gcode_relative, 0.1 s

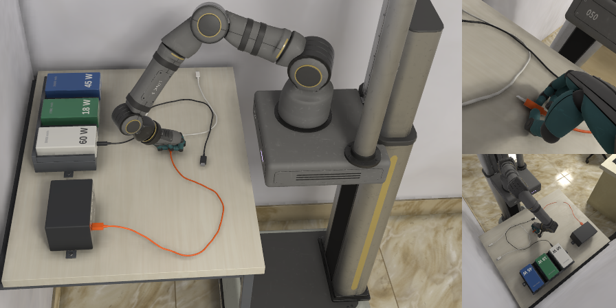R 400 -42 -3, 0 -29 -96, -100 -2 1, 1, tips 15 27 90, 16 46 91, 5 36 61. Base. Camera 413 1276 1281, -10 -71 -70, -99 9 5

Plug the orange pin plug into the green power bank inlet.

G91 G1 X0.1 Y0.1 Z1.1 A0.0 B0.0 C0.0 S0.1
M100 (index) 0.1 -1.0 0.5
